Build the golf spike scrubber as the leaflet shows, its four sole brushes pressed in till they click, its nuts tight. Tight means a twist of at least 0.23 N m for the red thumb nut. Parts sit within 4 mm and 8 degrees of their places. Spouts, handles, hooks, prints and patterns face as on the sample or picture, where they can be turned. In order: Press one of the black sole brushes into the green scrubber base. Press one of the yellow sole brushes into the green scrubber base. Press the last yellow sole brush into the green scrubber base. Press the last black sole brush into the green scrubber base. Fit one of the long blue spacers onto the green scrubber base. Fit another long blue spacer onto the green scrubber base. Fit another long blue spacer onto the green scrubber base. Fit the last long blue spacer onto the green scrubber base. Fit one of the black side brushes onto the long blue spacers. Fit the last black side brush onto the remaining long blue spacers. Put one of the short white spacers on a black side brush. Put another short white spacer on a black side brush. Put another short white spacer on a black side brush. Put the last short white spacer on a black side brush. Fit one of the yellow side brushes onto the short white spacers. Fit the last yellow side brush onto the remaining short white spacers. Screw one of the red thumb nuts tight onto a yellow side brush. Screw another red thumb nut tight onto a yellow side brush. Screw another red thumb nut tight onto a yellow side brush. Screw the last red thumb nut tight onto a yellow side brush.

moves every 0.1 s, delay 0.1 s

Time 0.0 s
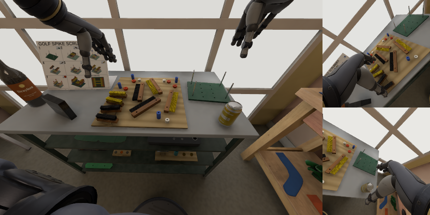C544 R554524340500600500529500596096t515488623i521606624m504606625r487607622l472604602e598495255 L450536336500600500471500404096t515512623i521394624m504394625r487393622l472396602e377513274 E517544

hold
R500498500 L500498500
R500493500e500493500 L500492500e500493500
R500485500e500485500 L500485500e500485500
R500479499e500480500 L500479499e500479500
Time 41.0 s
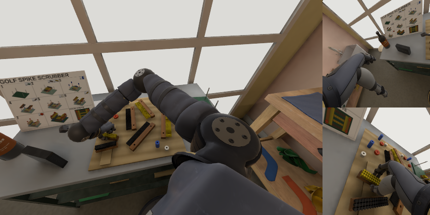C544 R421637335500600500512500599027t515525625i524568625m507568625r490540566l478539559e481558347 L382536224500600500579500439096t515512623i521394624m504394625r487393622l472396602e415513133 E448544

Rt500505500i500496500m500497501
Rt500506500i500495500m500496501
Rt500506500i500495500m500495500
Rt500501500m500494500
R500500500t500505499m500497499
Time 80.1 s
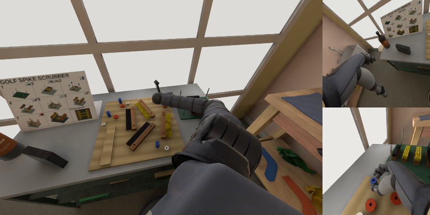C544 R505636422478570568595500531026t515527625i524570625m506567625r490543557l478541552e561593344 L382536224500600500579500439096t515512623i521394624m504394625r487393622l472396602e415513133 E448544

R498481504479501494500r500499504l500499503
R498492505475501493500r500500504l500500503
R498498505474501492500r500500502l500500502
R498499505474502492500r500500502
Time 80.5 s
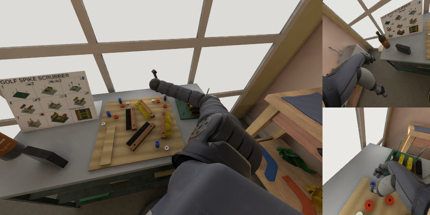C544 R505628422486588545596500529030t515524624i524570625m506569625r490541563l478540557e554590349 L382536224500600500579500439096t515512623i521394624m504394625r487393622l472396602e415513133 E448544

R499500504474502492500r500500502
R499501504476501493500l501500501
R499506503484500495500
R499512501491500498500
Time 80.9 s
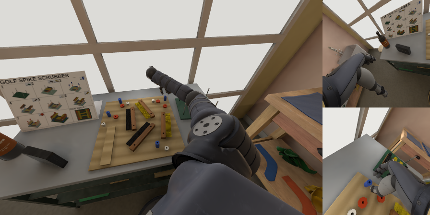C544 R505628423498600508596500527030t515524624i524570625m506569625r490541566l478540559e537588354 L382536224500600500579500439096t515512623i521394624m504394625r487393622l472396602e415513133 E448544

R500510500r500499500l500499501
hold
hold
hold
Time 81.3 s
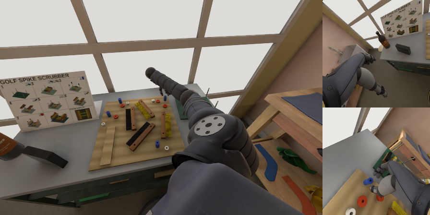C544 R505632423500600500596501527030t515524624i524570625m506569625r490540566l479539560e532587354 L382536224500600500579500439096t515512623i521394624m504394625r487393622l472396602e415513133 E448544

R501506502
R501513504
R500516503500500499500
R500515501
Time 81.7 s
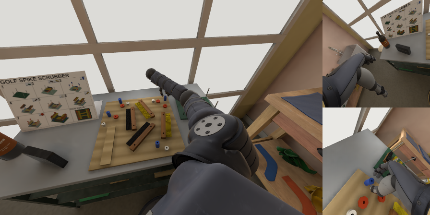C544 R505634424500600500596500527030t515524624i524570625m506569625r490540566l479539560e531588354 L382536224500600500579500439096t515512623i521394624m504394625r487393622l472396602e415513133 E448544

R500509500
R500503500
hold
hold
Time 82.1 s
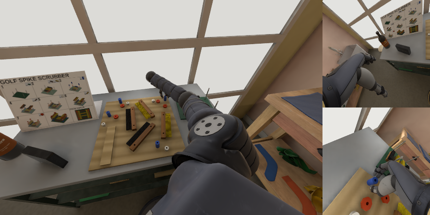C544 R505639424500600500596500527030t515524624i524570625m506569625r490540566l479539560e530589353 L382536224500600500579500439096t515512623i521394624m504394625r487393622l472396602e415513133 E448544

Rt500505500i500497500m500496500
Ri500496500m500495500
Rt500505500m500495500
Rt500505500i500496500m500495500
Ri500496500m500495500
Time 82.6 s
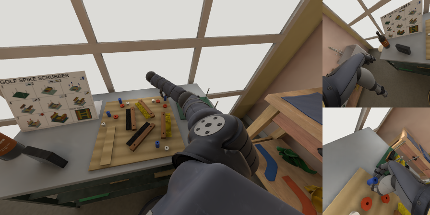C544 R505639424500600500596500527021t515529625i524566625m506565625r490540566l479539560e530589353 L382536224500600500579500439096t515512623i521394624m504394625r487393622l472396602e415513133 E448544

Rt500505500i500496500m500495500
Rt500502499i500501500m500499499
Rt500507498i500499500m500498499r500500499l500501499
Rt500512496i499496499m500496498r500500497l501500497
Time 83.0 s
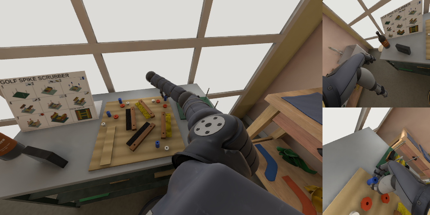C544 R505639424500600500596500527017t516530625i524564625m506562626r490540566l479539560e530589353 L382536224500600500579500439096t515512623i521394624m504394625r487393622l472396602e415513133 E448544

Rt501513496i499494498m499494497l501500497
R501498500i499494498m499493497r500500497l501501497
R501488500i499493498r500500497l501500497
R504476500r500500497l500500498e509489505
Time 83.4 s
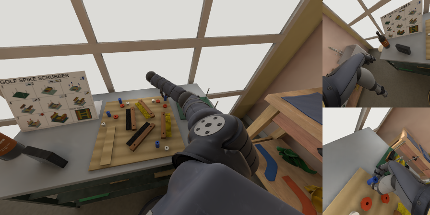C544 R505638424500600500596500527015t515533624i524564625m506562625r490540563l479539557e530589353 L382536224500600500579500439096t515512623i521394624m504394625r487393622l472396602e415513133 E448544

R513464500500501500500r500500497l500500498
R522457500
R529455500500502501500t500510497i499495498m500495498r500501497l500501498e530474505
R534458500t500509498i499495499m500496499l500501498e537463505
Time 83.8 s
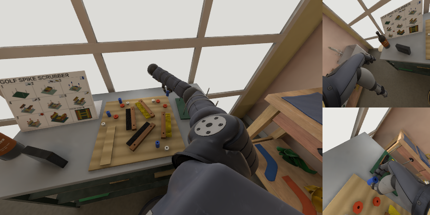C544 R510624424501600500597499526015t516533624i524564625m506561625r490540559l479540554e537583355 L382536224500600500579500439096t515512623i521394624m504394625r487393622l472396602e415513133 E448544

R538461500499502500500e537460502
R541465500499503500500r499501499l500501499e532467499
R545473500500503500500t501510497m500495498l500501499e533475494
R549482500500503500500e533480491
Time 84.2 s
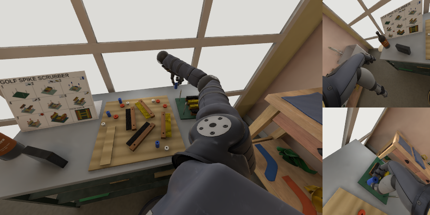C544 R526607424500600500597500522015t515532624i523564625m506562625r490541557l478541552e552568356 L382536224500600500579500439096t515512623i521394624m504394625r487393622l472396602e415513133 E448544

R553490501500503500500r500502499
R554496501500503500500
R554498501500504500500
R554498500500504500500
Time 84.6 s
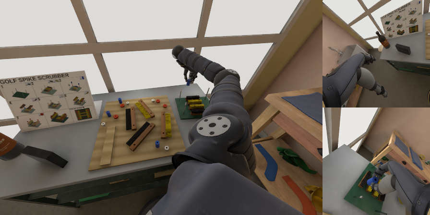C544 R549602425500600500598500518015t515532624i523564625m506562625r490543556l478542551e566560352 L382536224500600500579500439096t515512623i521394624m504394625r487393622l472396602e415513133 E448544

R554498500500503500500
R554499500500503500500
R553499500500503500500t500511497i499494498m500494498
R549501501500503499500
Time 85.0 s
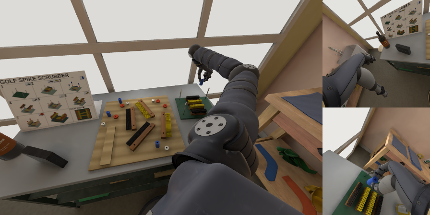C544 R573601425500600500599500513015t515532624i523564625m506562625r490543556l478542551e576552346 L382536224500600500579500439096t515512623i521394624m504394625r487393622l472396602e415513133 E448544

R533510501t501512497i499493498
R515518500500501500500t501512496
R504513500
R501504500
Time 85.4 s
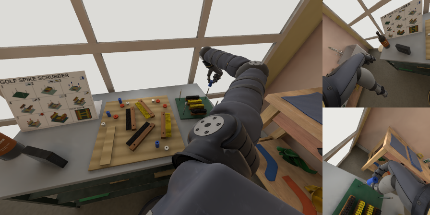C544 R587605425500600500600500510015t515532624i523563625m506561625r490543556l478542551e579549344 L382536224500600500579500439096t515512623i521394624m504394625r487393622l472396602e415513133 E448544

hold
hold
R499501500
R499503501
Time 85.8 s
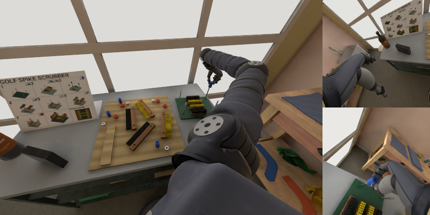C544 R588606425500600500600500509015t515532624i523563625m506561625r490543556l478542551e579549344 L382536224500600500579500439096t515512623i521394624m504394625r487393622l472396602e415513133 E448544

R499505501
R500506500
R500507499
R500506499
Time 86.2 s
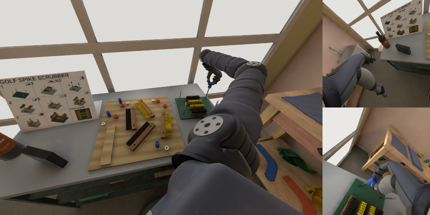C544 R588608425500600500600500509015t515532624i523563625m506561625r490543556l478542551e578550344 L382536224500600500579500439096t515512623i521394624m504394625r487393622l472396602e415513133 E448544

R500503500
hold
hold
hold
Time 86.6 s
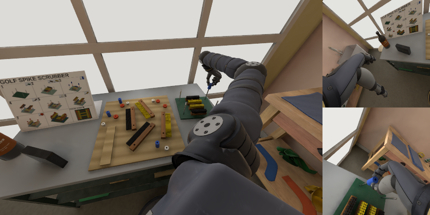C544 R588610425500600500600500509015t515532624i523563625m506561625r490543556l478542551e578550344 L382536224500600500579500439096t515512623i521394624m504394625r487393622l472396602e415513133 E448544

R500510500
R500522500
R500533500
R500539500
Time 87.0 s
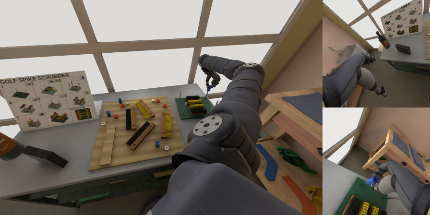C544 R588616425500600500600500510015t515532624i523563625m506561625r490543556l478542551e578551345 L382536224500600500579500439096t515512623i521394624m504394625r487393622l472396602e415513133 E448544

R500541500
R500539499
R500531499
R500521500
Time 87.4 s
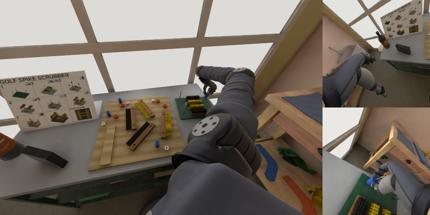C544 R588634425500600500600500510015t515532624i523563625m506561625r490543556l478542551e574557347 L382536224500600500579500439096t515512623i521394624m504394625r487393622l472396602e415513133 E448544

R500510500
hold
hold
hold
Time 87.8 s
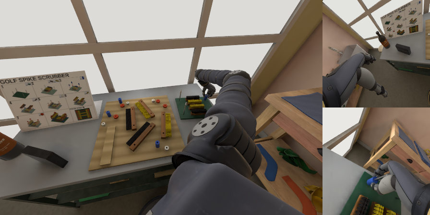C544 R588637425500600500600500509015t515532624i523563625m506561625r490543556l478542551e573560348 L382536224500600500579500439096t515512623i521394624m504394625r487393622l472396602e415513133 E448544

Rt501509498i500495499m500495498
R500499500t500503499i500498499m500498499
Rt500499500i500501500m500501500
R501496500t500498500i499503500m500502500
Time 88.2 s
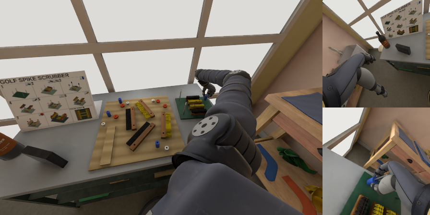C544 R588637425500600500600500509016t515531624i524563625m506561625r490543556l478542551e573560348 L382536224500600500579500439096t515512623i521394624m504394625r487393622l472396602e415513133 E448544

R501486500t500497500i500504500m500504500
R500474500t500496500i500504500m500504500
R499460500t500495500m500506500r500500503l500500503
R499450499500499500500i500502500r500499504l500499503
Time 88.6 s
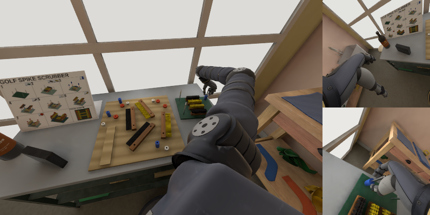C544 R588629425500600500600500509025t515527624i523568625m506566625r490543556l478542551e574557347 L382536224500600500579500439096t515512623i521394624m504394625r487393622l472396602e415513133 E448544

R495450495500494500500r500498507l501498506
R490457492500488500500l500499503
R483474487500480500500r500501503l500500503e520472479
R477490483500474500500r500500502l500500502e520474477
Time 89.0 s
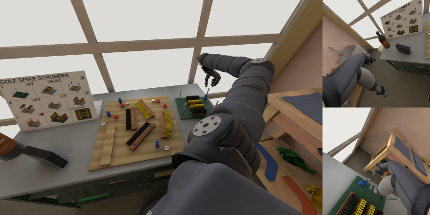C544 R585610423501600500597499522030t515524624i523569625m506569625r490541563l478540557e581546342 L382536224500600500579500439096t515512623i521394624m504394625r487393622l472396602e415513133 E448544

R475499479500472500500r500500502
R474501479499471501500r500499502
R474501480499471501500l501500501
R475501480500471501500
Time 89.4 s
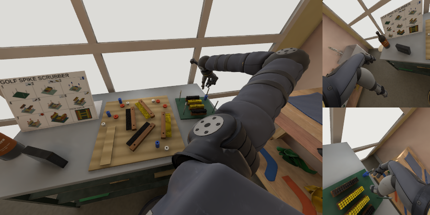C544 R574609414500600500579500561030t515524624i523569625m506569625r490541565l478540558e588536332 L382536224500600500579500439096t515512623i521394624m504394625r487393622l472396602e415513133 E448544

R475500480500471500500l500499501
R475500480500471500500l500499501
R475500479500471501500
R474500478499472501500
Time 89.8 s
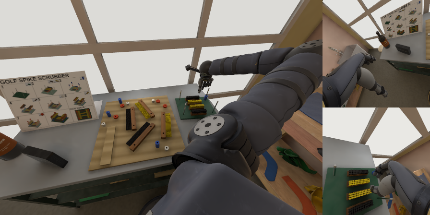C544 R563609406501600500546499589030t515524624i523569625m506569625r490541566l478539560e593529323 L382536224500600500579500439096t515512623i521394624m504394625r487393622l472396602e415513133 E448544

R474499477500472500500
R475500476500471500500
R475500474500471500500
R474500473499471501500
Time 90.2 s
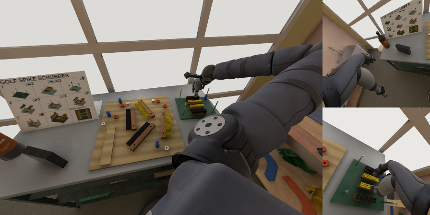C544 R551609395501600500503500600030t515524624i523569625m506569625r490541566l478539560e595524315 L382536224500600500579500439096t515512623i521394624m504394625r487393622l472396602e415513133 E448544

R474500473499471501500
R474500473500471500500e498489492
R474501473500472500500
R473503472500472501500
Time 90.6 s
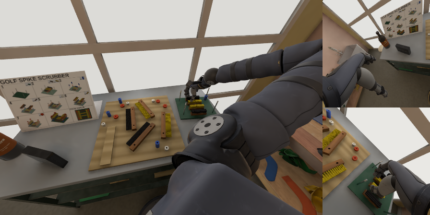C544 R540609383500600500461500592030t515524624i523569625m506569625r490541566l479539560e595519311 L382536224500600500579500439096t515512623i521394624m504394625r487393622l472396602e415513133 E448544

R473505472500471501500e492489503
R474508472500471500500e502507503
R474510471500471500500
R473511469499470500500
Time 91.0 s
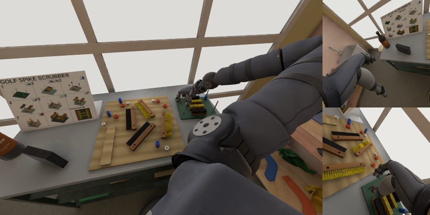C544 R529612371500600501426500567030t515524624i523569625m506569625r490541566l479539560e594516311 L382536224500600500579500439096t515512623i521394624m504394625r487393622l472396602e415513133 E448544

R473512467499470500500
R473512466500470500500
R472512465500471500500
R472512464500471500500
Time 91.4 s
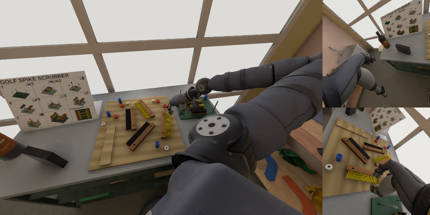C544 R516617356500600500404500529030t515524624i523569625m506569625r490541566l479539560e598529313 L382536224500600500579500439096t515512623i521394624m504394625r487393622l472396602e415513133 E448544

R473511464500471500500
R473511465500471500500
R473512465500471500500
R472512464500471500500
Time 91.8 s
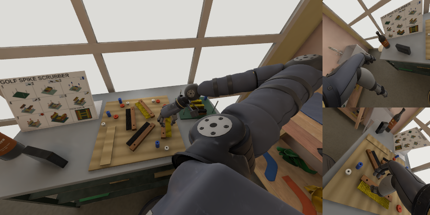C544 R504622341500600500401500485030t515524624i523569625m506569625r490541566l479539560e596537323 L382536224500600500579500439096t515512623i521394624m504394625r487393622l472396602e415513133 E448544

R473511465500472500500
R475512467500474500500
R482515476499481500500
R490516487499490500500
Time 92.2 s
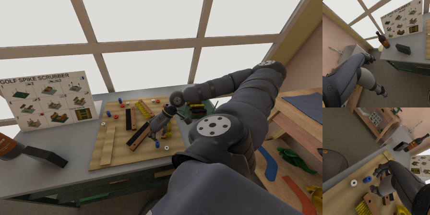C544 R494627326500600500415500447030t515524624i523569625m506569625r490541566l479539560e586546337 L382536224500600500579500439096t515512623i521394624m504394625r487393622l472396602e415513133 E448544

R497511495500496500500
hold
hold
hold
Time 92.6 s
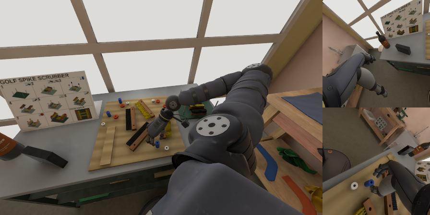C544 R492631324500600500419500442030t515524624i523569625m506569625r490541566l479539560e581550341 L382536224500600500579500439096t515512623i521394624m504394625r487393622l472396602e415513133 E448544

R500507501
R500514502
R500517501
R500516500
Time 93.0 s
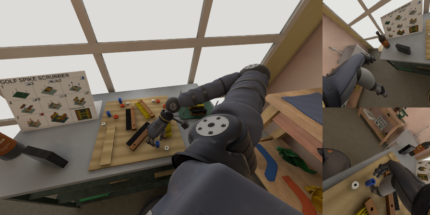C544 R492635324500600500419500442030t515524624i523569625m506569625r490541566l479539560e581551342 L382536224500600500579500439096t515512623i521394624m504394625r487393622l472396602e415513133 E448544

R500510500
hold
hold
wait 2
Rt500504500i500497500m500496500
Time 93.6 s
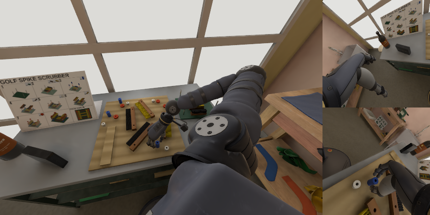C544 R492639324500600500419500442030t515524624i523569625m506569625r490541566l479539560e579553343 L382536224500600500579500439096t515512623i521394624m504394625r487393622l472396602e415513133 E448544

Rt500505500i500496500m500495500
Rt500505500i500496500m500495500
Rt500505500i500496500m500495500
Rt500504500i500496500m500495500
